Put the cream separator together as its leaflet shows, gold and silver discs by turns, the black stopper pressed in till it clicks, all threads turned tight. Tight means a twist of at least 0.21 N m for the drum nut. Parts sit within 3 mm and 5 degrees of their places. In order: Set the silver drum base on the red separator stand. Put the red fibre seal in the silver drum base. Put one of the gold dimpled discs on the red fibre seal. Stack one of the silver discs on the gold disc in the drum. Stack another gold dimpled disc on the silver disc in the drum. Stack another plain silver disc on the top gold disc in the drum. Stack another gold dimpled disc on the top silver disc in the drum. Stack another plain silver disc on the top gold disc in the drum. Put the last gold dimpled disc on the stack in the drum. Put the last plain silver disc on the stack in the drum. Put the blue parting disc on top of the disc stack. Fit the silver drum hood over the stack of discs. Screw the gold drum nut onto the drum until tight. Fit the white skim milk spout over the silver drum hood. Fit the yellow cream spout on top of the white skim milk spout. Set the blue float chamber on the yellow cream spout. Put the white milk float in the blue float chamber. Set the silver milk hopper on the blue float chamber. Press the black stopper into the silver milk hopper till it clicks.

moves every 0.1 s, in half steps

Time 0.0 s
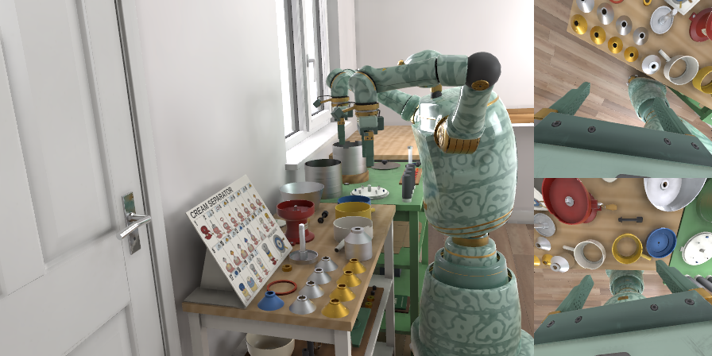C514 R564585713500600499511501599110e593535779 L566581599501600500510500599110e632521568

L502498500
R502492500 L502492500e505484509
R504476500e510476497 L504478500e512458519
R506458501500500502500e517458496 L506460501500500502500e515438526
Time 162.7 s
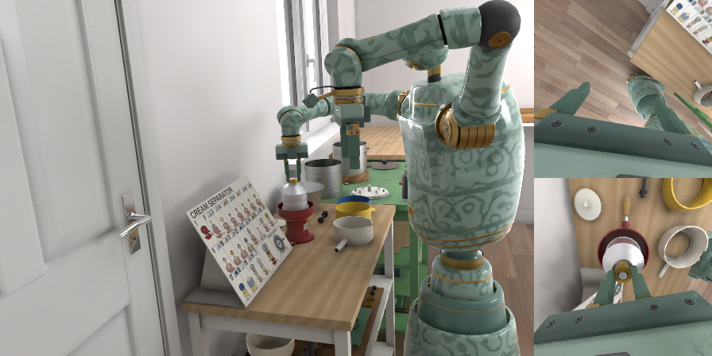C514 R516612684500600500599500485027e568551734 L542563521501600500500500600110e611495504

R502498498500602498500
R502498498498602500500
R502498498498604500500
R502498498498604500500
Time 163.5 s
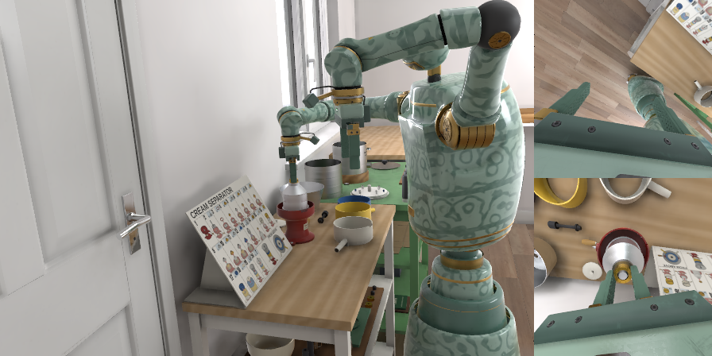C514 R516612684500600500490500401027e568557734 L542563521501600500500500600110e611495504

R500498498498604500500
R500498498498596502500
R500498498498560502500
R500498498498522500500
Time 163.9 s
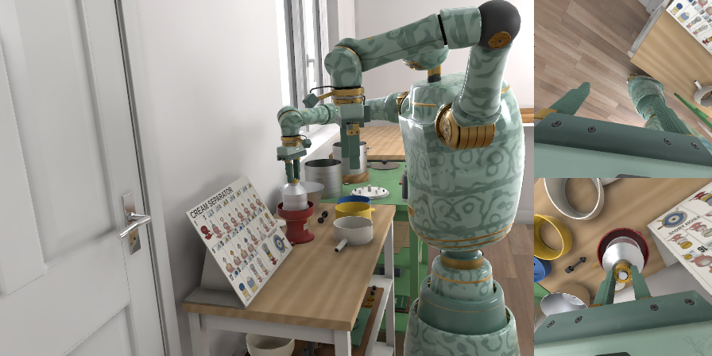C514 R516612684500600500433500426027e568560734 L542563521501600500500500600110e611495504

hold
hold
R500498498498516502500
R500498498498530502500
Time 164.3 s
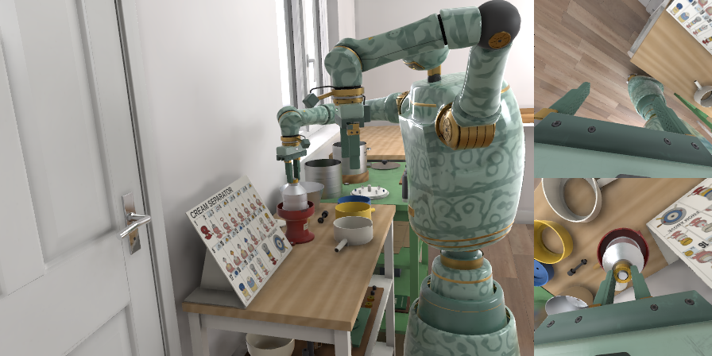C514 R516612684500600500428500430027e568561734 L542563521501600500500500600110e611495504

R500498498498522502500
hold
hold
R500498498500490502500
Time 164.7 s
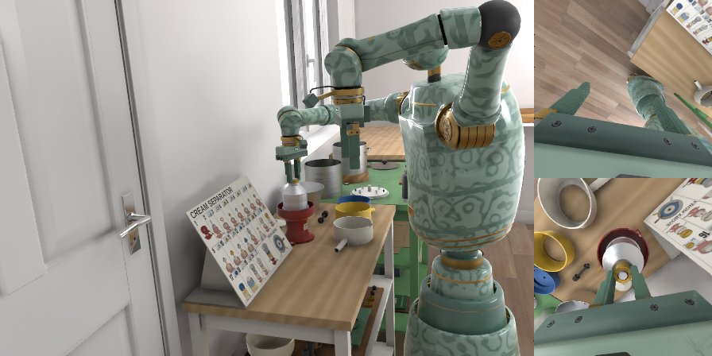C514 R516612684500600500422500437027e568561734 L542563521501600500500500600110e611495504

R500498498500480502500
R500498498498484500500
R500498498498494500517
hold
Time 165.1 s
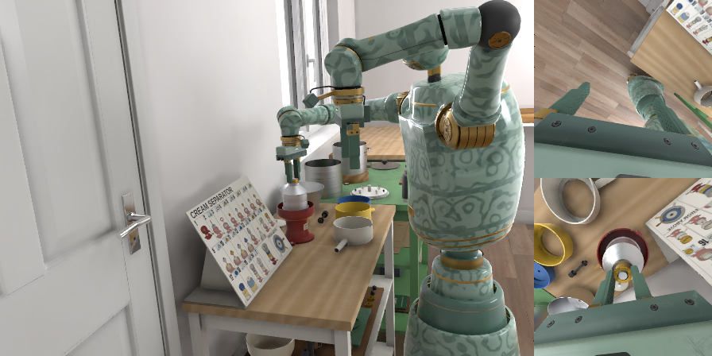C514 R516612684500600500428500430043e568561734 L542563521501600500500500600110e611495504

hold
hold
R502498502
R502486500
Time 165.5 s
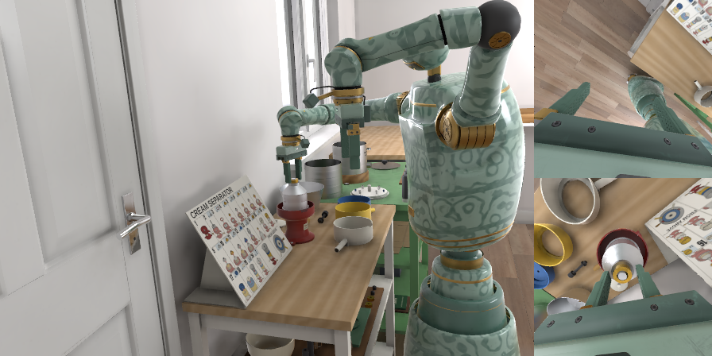C514 R516612684500600499428500430044e568561734 L542563521501600500500500600110e611495504

R502474500
R504470498
R511472495500504500500
R529482487500512500500
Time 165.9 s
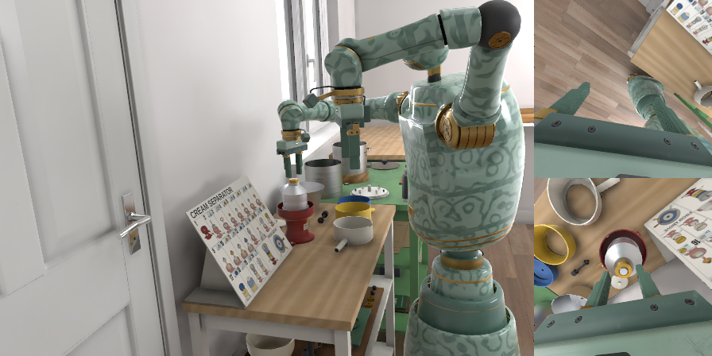C514 R517606684500600499428500431044e568558734 L542563521501600500500500600110e611495504

R549494477500518500500
R557514474500522500500
R557532474500524500476
R555550476500522498500
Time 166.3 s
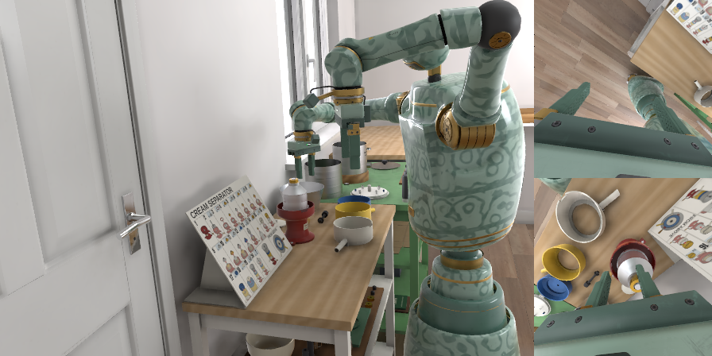C514 R528609678499600500418499443042e571561736 L542563521501600500500500600110e611495504

R551560477500520498500
R544564478500524500500
R542566480500530500500
R542572478498532500500
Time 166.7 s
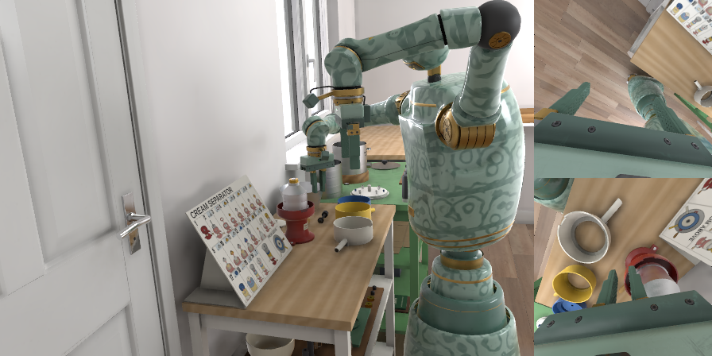C514 R538622674500600500409500459020e573570736 L542563521501600500500500600110e611495504

R547580477498534500500
R546580479500532500500
R540572480500528500500
R526556487500516500500
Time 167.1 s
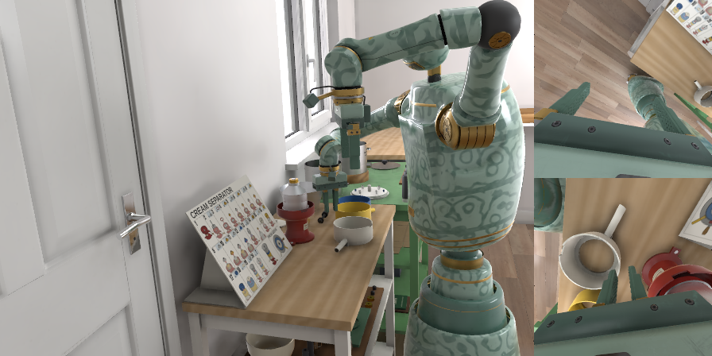C514 R547639669500600500402500481020e576581735 L542563521501600500500500600110e611495504

R513538495500506500500
R502518500
hold
hold
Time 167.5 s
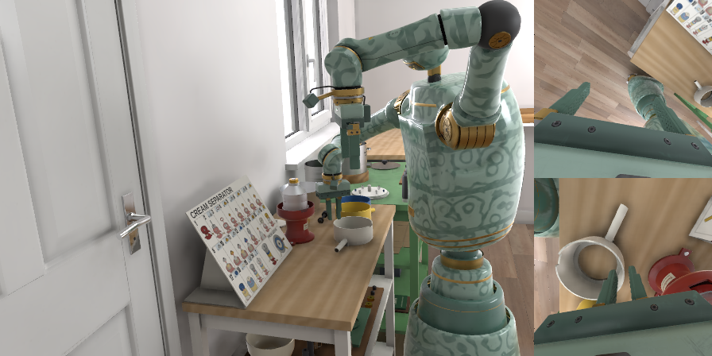C514 R548644668500600500401500484020e577584734 L542563521501600500500500600110e611495504

hold
R502508500
R502522500
R502534500
R500542500
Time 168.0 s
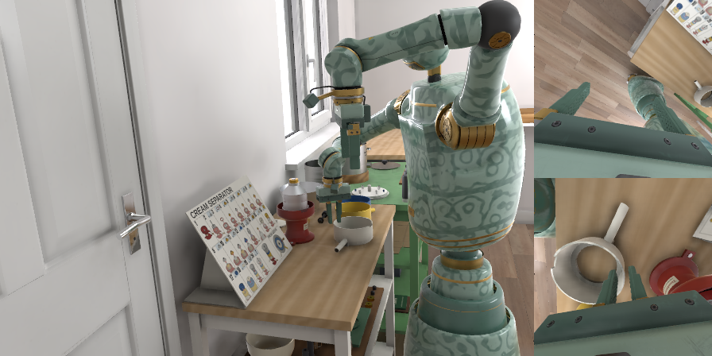C514 R548649668500600500401500484020e578586734 L542563521501600500500500600110e611495504

R500538502
R502528502
R502514500498500500500
hold
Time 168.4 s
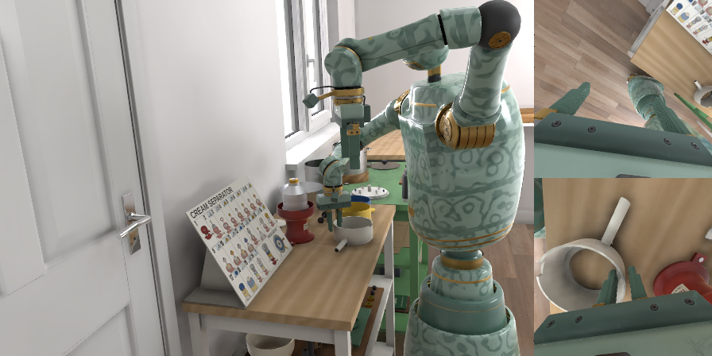C514 R549655669500600500401500484020e579589733 L542563521501600500500500600110e611495504

hold
hold
R502498500500500500480
hold
